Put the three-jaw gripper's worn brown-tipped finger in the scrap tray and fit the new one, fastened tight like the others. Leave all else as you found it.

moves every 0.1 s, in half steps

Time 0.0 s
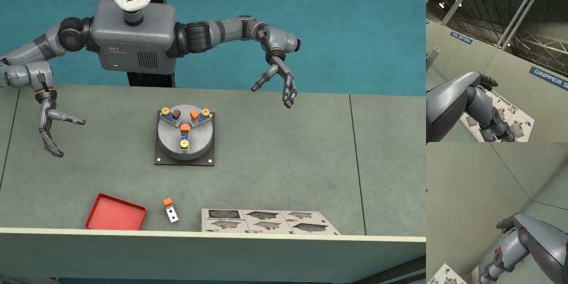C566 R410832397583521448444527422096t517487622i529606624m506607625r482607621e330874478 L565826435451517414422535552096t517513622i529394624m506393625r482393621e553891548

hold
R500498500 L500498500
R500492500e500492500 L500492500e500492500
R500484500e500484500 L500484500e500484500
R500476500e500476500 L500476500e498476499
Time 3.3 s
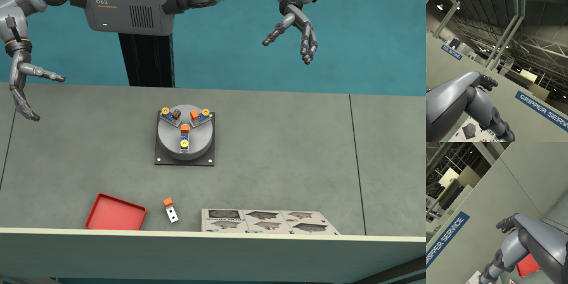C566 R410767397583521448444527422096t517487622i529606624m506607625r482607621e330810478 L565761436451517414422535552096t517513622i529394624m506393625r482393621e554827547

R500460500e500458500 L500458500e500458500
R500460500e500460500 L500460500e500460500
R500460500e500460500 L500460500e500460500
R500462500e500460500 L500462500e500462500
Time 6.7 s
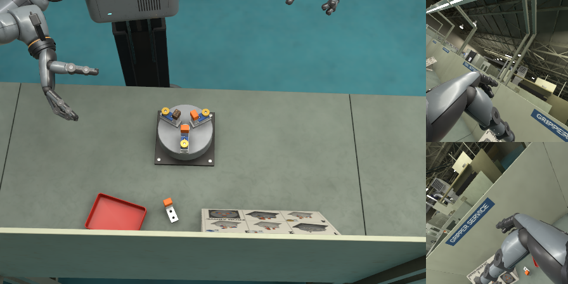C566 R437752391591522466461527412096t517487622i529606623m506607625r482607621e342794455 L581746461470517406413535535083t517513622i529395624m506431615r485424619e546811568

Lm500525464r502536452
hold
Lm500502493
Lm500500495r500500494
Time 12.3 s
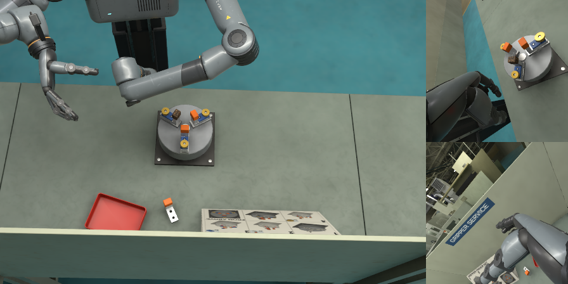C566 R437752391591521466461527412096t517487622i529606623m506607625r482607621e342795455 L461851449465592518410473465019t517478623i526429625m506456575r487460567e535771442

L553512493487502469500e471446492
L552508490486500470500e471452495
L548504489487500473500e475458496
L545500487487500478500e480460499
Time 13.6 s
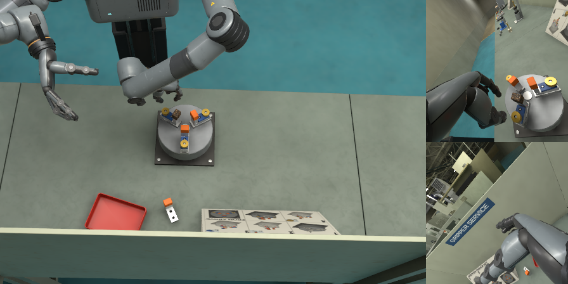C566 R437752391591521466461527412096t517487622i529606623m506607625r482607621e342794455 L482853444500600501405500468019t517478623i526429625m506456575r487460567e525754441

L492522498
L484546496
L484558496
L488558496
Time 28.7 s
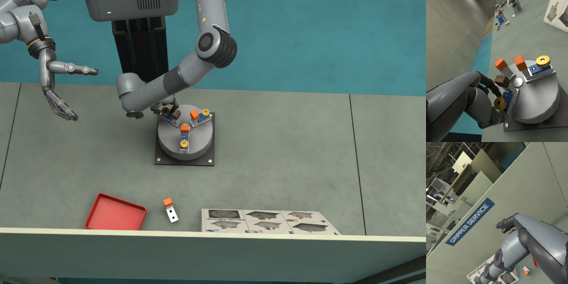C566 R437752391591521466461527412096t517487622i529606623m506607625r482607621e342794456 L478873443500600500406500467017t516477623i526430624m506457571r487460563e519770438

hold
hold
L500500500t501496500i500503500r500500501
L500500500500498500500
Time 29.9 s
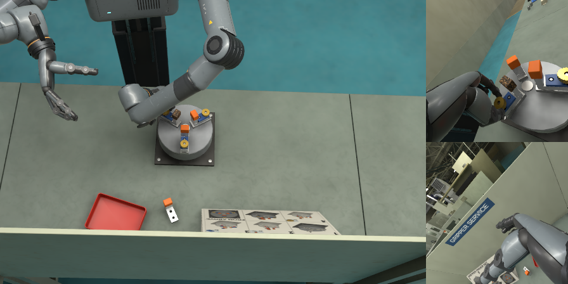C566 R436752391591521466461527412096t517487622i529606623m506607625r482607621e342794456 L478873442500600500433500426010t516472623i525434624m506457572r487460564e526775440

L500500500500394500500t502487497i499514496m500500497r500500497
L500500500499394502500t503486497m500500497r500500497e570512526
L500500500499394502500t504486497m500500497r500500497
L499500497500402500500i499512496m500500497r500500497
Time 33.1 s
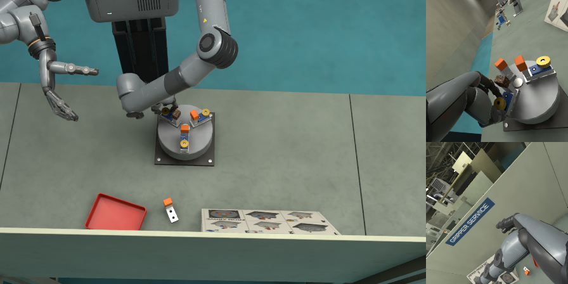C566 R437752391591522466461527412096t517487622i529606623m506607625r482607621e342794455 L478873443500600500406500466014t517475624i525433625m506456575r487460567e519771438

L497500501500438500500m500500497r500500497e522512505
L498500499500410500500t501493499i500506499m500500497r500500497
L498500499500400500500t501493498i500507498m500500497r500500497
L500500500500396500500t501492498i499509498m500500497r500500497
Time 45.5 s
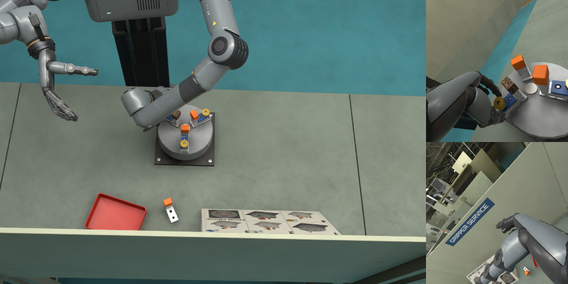C566 R436752391591521466461527412096t517487622i529606623m506607625r482607621e342794456 L478873442499600500430500429018t515478624i526429625m506456567r487459559e526774440

L504500502498596499500m500500506r500501506
L502500501501560498500m500499505r500500505
L499500502501522498500r500500503
L500500500m500500502
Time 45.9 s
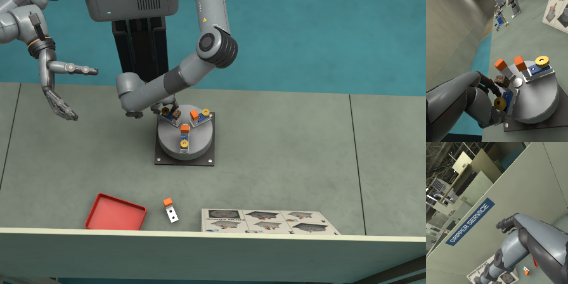C566 R437752391591521466461527412096t517487622i529606623m506607625r482607621e342794456 L478873443500600500405500468019t516478624i526429625m506456573r487460566e519770438

hold
Lt501496500i500504500
Lt500494500i499506500
L500500500500498500500t500495500i499506500
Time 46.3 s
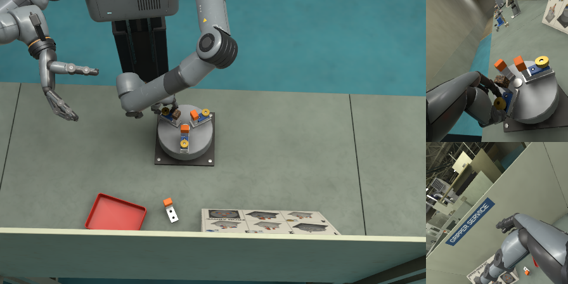C566 R437752391591522466461527412096t517487622i529606623m506607625r482607621e342794456 L478873443500600500405500468014t517475624i525433625m506456575r487460566e519770438

L500500500500496500500t500495500i499507500
Lt501495499i500507498
L499500502500496500500t501490497i499512496m500500497r500500497
L499500502500490500500t502484495i499516494
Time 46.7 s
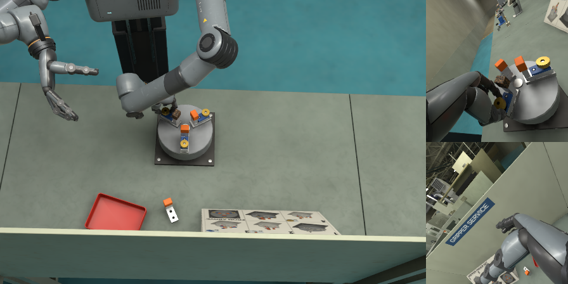C566 R437752391591521466461527412096t517487622i529606623m506607625r482607621e342794456 L479873443500600500406500466012t516474624i525435626m506456575r487460566e519771438

L497500501499458502500m500500497r500500497
L497498501499424502500t503484496i499517495m500500497r500500497
L497498501500404500500i499517494m500500497
L497500501500396500500m500500497r500500497
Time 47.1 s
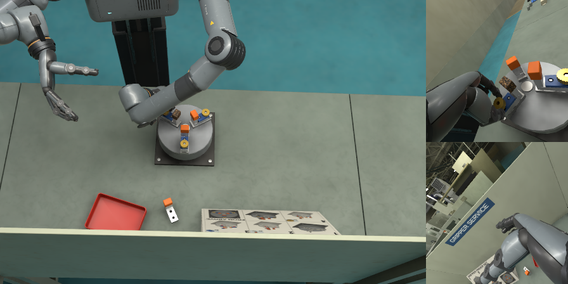C566 R437752391591522466461527412096t517487622i529606623m506607625r482607621e342794456 L478873442500600500432500426010t516473623i525435625m506456570r487460561e526775440

L498500499500394500500
L498498499499396502500t503484496m500500497r500499497
L498498499499396502500e578510537
L499500497500402500500m500500497r500499498
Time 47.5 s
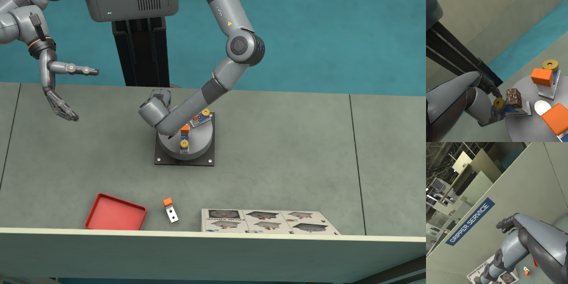C566 R437752391591522466461527412096t517487622i529606623m506607625r482607621e342794456 L478873442500600500504500400011t515473623i525436625m506456566r487459558e542779446

L499500497500436500500
hold
Lt504488497i499511496m500499498r500499499
Lt504491498i499509497
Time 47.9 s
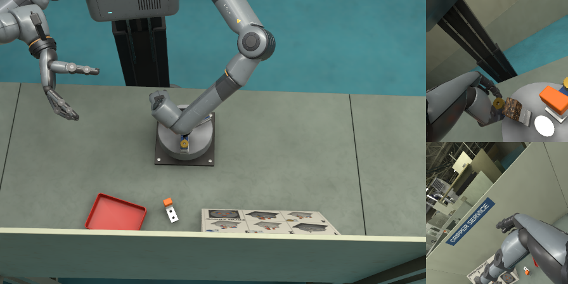C566 R437752391591522466461527412096t517487622i529606623m506607625r482607621e342794456 L478873441500600500532500405011t515473623i525436625m506456564r487458557e547780450

Lt503493499i499507498m500499499
L500498500500504500500t500498500i500503500m500500501
L502498501500514500500t499500500i500501500m500501501r500501501
L501500503500548500500t499501500i500500499m500501501
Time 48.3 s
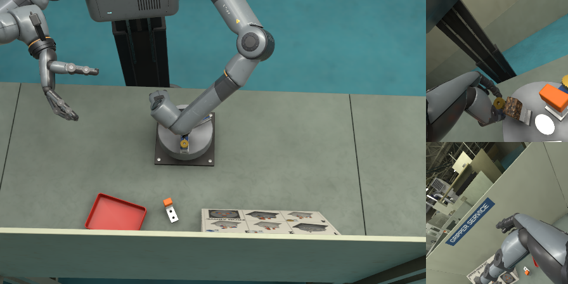C566 R437752391591522466461527412096t517487622i529606623m506607625r482607621e342794456 L478872441500600500530500405013t516474624i525434625m506455564r486457556e547780449

L498500504500584500500t499502499i500499499
L496500503500602500500i500498500
L499500502500604500500t500504500i501495501m500500502r500500501
L501500503501604498500t501503500i500496500m500500506r500501505e425476471
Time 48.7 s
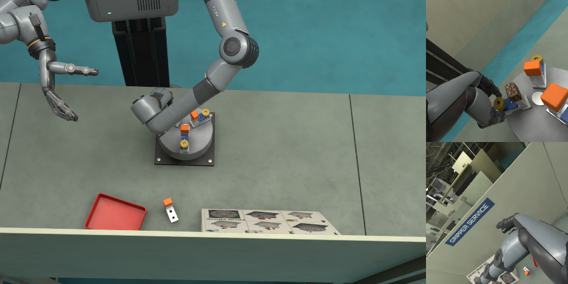C566 R437752391591522466461527412096t517487622i529606623m506607625r482607621e342794456 L478873442499600500471500404015t515476623i525432625m506456564r487458557e534778442

L503500504501606498500m500501507r500502506
L503498504498604499500t501500500m500500506r500501506
L503498504498596499500m500500505r500500504
L502498501501562498500r500500503
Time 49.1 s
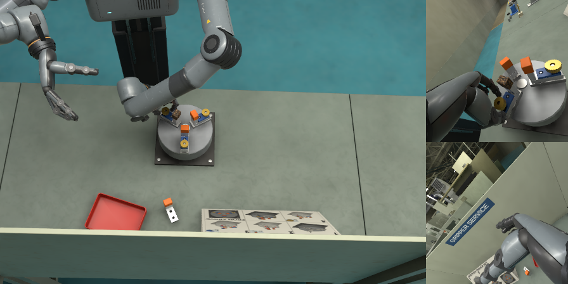C566 R437752391591521466461527412096t517487622i529606623m506607625r482607621e342794456 L478873443499600500409499459019t516478623i526429625m506457573r487460565e521771439

L500500500501524498500t501500500r500500502
hold
hold
L503500499500498500500t500498500i500502500
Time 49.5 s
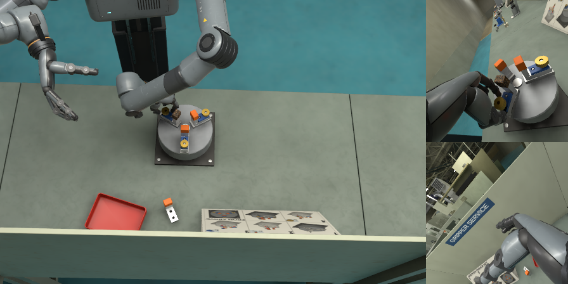C566 R437752391591521466461527412096t517487622i529606623m506607625r482607621e342794456 L478873443500600500405500468019t517478623i526429625m506457574r487460566e519771438

L500500500500496500500t500496500i500504500
Li500504500
L499498502500496500500t500496500i500504500
Lt500497500i500504500
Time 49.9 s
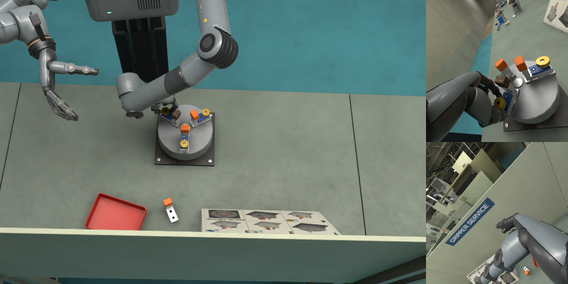C566 R437752391591521466461527412096t517487622i529606623m506607625r482607621e342794456 L478873443500600500406500466013t517474623i525433625m506457575r487460567e520771438

L500500500500490500500t500501500i500501500
L500500500500458500500t500495499i499506498r500500499
L498500499500422500500t501489497i499511496m500500497r500500497
L498500499500402500500t502485496i499515495
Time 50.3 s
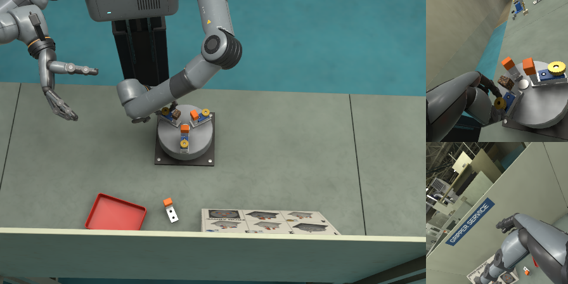C566 R437752391591521466461527412096t517487622i529606623m506607625r482607621e342794456 L478873443500600500420500439011t516473623i525435624m506457574r487460565e524774439

L501500498500398500500m500500497r500500497
L501500498500396500500m500500497r500500497
L501500498499394502500m500500497r500500497e572514530
L501500498499396502500m500500497r500500497
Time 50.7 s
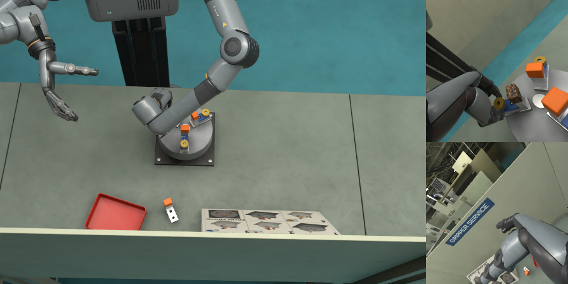C566 R437752391591521466461527412096t517487622i529606623m506607625r482607621e342794456 L478873442500600500486500401010t515472623i525435624m506457569r487460561e538779444

L501500498500402500500m500500497r500500497
L501500498500438500500
L502500501499478502500t505486497m500500497r500499498
hold
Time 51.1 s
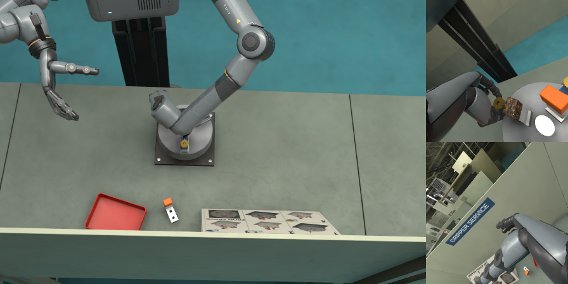C566 R437752391591522466461527412096t517487622i529606623m506607625r482607621e342794456 L478872441500600500533500405010t515472623i525435624m506456566r487460558e547780450

hold
L502500501500506500500t504490497i499510497m500499499r500499499
L502500501500514500500t501496499i500504499m500499500r500499500
L501500503500548500500t499500500i500499500m500500501r500501501
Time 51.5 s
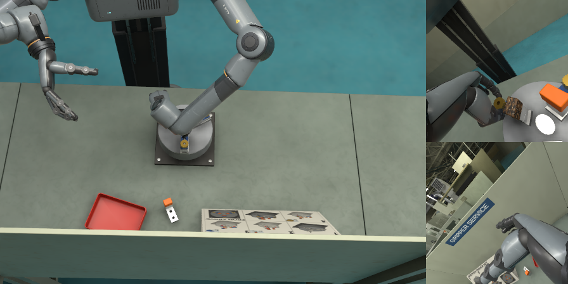C566 R437752391591521466461527412096t517487622i529606623m506607625r482607621e342794456 L478872441500600500528500404011t515473623i525435624m506456564r487458557e547780449

L501500503500584500500t499501500i500499500r500501501
L498500504500600500500t500501500i500498500
L496500503500604500500t500502500i500498500
L498498504498604499500i500498500
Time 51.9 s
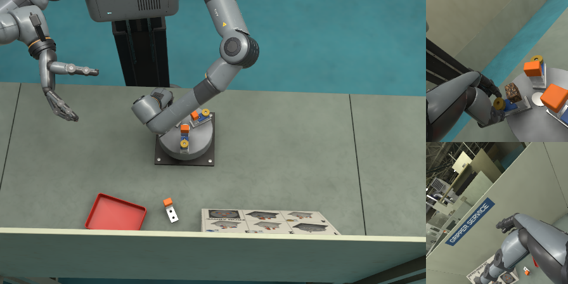C566 R437752391591522466461527412096t517487622i529606623m506607625r482607621e342794456 L478873442499600500462500407014t515475623i525433624m506456565r487459558e534778442

L502498505498606499500e429468476
L503498504501604498500
L502500501501596498500t501502500i500499500m500500504r500500503
L500500500500560500500m500500506r500501506
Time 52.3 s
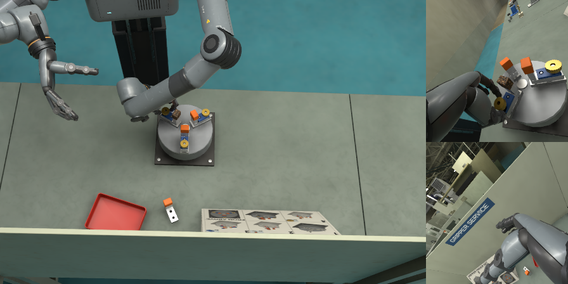C566 R437752391591521466461527412096t517487622i529606623m506607625r482607621e342794456 L478873443500600500409500458016t515476623i525431624m506456566r487459559e521772439

L500500500498524499500t501502500i500498500m500500506
Lt501501500m500500505r500500505
hold
Lt501497500i500501500m500500502r500500502
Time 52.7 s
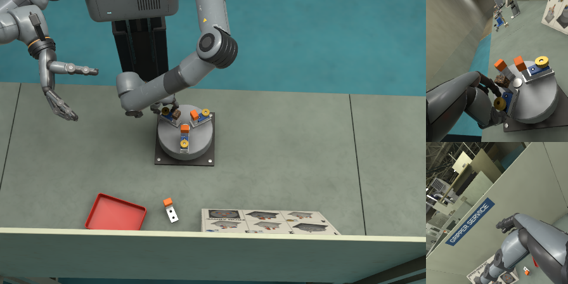C566 R437752391591521466461527412096t517487622i529606623m506607625r482607621e342794456 L478873443500600500405500468019t516478623i526430624m506456574r487460565e519770438

L500498500500498500500t501495500i500503500r500500501
L500498500500496500500
L500500500t500496500i500503500
L500500500500498500500t500501500i500503500
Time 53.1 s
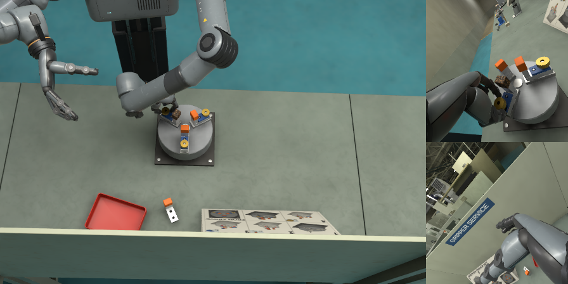C566 R437752391591521466461527412096t517487622i529606623m506607625r482607621e342794456 L478872443500600500406500467013t517474623i525432624m506456574r487460566e519771438

L500500500500496500500t500502500
L500500500500490500500t501496499i500503499
L500500500500458500500t501489498i499508498m500500497r500500497
L497500501500424500500t501491498i500506498
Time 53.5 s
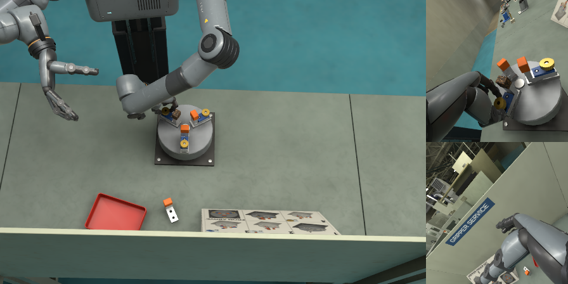C566 R437752391591521466461527412096t517487622i529606623m506607625r482607621e342794456 L478872443500600500411500454012t517473623i525434624m506456574r487460566e521772439

L500500500502402501500t501494499i500505499m500500497r500500497
L500500500501396503500t501493499i499507499m500500497r500500497
L500500500499394502500t501492498i499508498m500500497r500500497
L500500500500394500500t502490498i499510497m500500497r500500497
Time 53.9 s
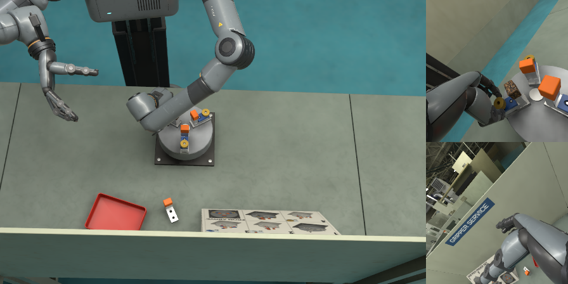C566 R437752391591522466461527412096t517487622i529606623m506607625r482607621e342794456 L478872442500600500466500406011t516473623i525434625m506456569r487460561e534778443

L501502498500394500500t502488497m500500497r500500497
L501500498500402500500t503486497i499511497m500500497e570504538
L500500500499440502500t503485496i499512496m500500497r500499498
L500500500499478502500t504485496i499514496
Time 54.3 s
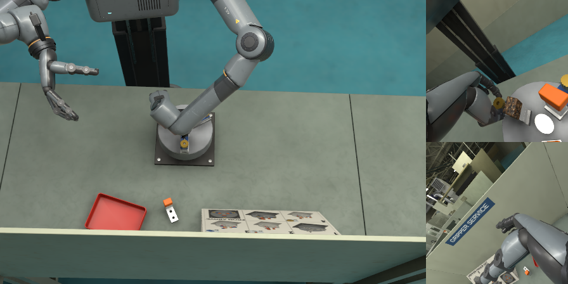C566 R437752391591522466461527412096t517487622i529606623m506607625r482607621e342794455 L478872441500600500531500405010t515472623i525435624m506456566r487459558e547780450

Lm500499498r500499499
hold
Lt504490498i499509497r500499499
Lt503492499i499507498
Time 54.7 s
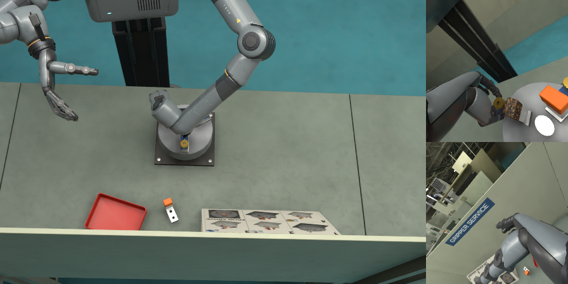C566 R437752391591521466461527412096t517487622i529606623m506607625r482607621e342794455 L478872441500600500532500405011t516472623i525435625m506455564r487458557e548780450

L499500502500502500500t502496499i500504499
L500502500500506500500t500499500i500501500r500501501
L499502502500530500500t500500499i500499500
L499500502500568500500t500501500i500498500
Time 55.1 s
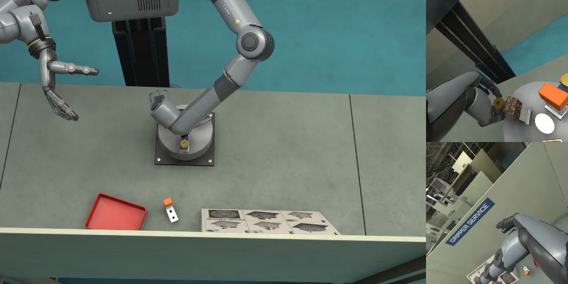C566 R437752391591522466461527412096t517487622i529606623m506607625r482607621e342794455 L478872441500600500523500403013t516474623i525434625m506455564r487459557e546780449

L498500504500594500500t500501500i500498500
L498500504500604500500t499502500i500497500
L498500504501604498500
L501498503499604497500t500502500m500500501
